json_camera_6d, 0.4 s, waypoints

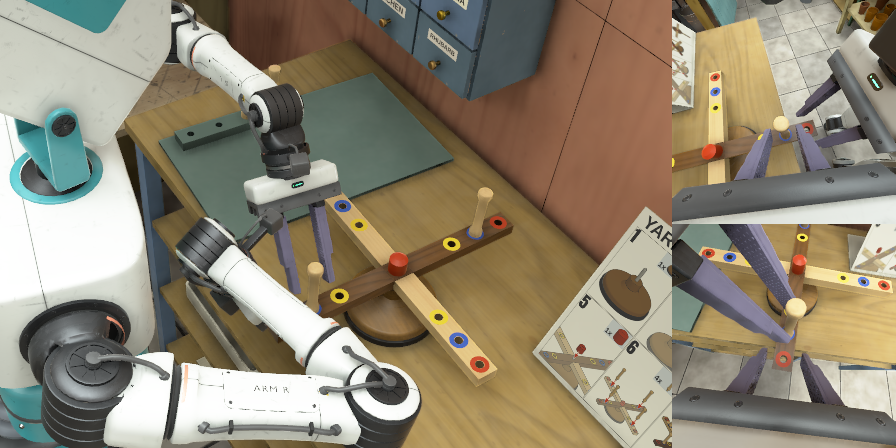R -78 141 1364, 32 43 84, 56 63 -54, 62. L -37 81 1355, 18 93 31, -89 28 -35, 44. Base. Camera 2002, 7 -68 -73
{"right": {"position": [-0.078, 0.141, 1.364], "rotation": [0.762, -0.647, 0.036, 0.561, 0.630, -0.536], "gripper": 0.062}, "left": {"position": [-0.037, 0.081, 1.355], "rotation": [0.415, 0.213, -0.884, -0.892, 0.285, -0.350], "gripper": 0.044}, "base": [0.000, 0.000, 0.000]}

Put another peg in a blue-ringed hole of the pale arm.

{"right": {"position": [-0.049, 0.119, 1.312], "rotation": [0.578, -0.799, 0.165, 0.784, 0.487, -0.385], "gripper": 0.062}, "left": {"position": [-0.065, 0.003, 1.398], "rotation": [0.621, 0.115, -0.775, -0.721, 0.473, -0.507], "gripper": 0.044}, "base": [0.000, 0.000, 0.000]}
